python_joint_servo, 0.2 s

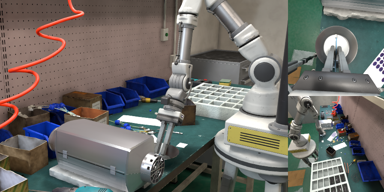R joints -6 36 22 143 119 19 -6, 270 255 32, -1 52 -85, 100 0 -1, 12. Torso joints 330. Camera -240 1157 488, 52 -81 -25, -84 -54 2
arm.servo_j([-0.111, 0.622, 0.386, 2.495, 2.082, 0.325, -0.098])
arm.gripper.move(0.012)
torso.move(0.330)

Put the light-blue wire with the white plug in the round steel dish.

arm.gripper.move(0.022)
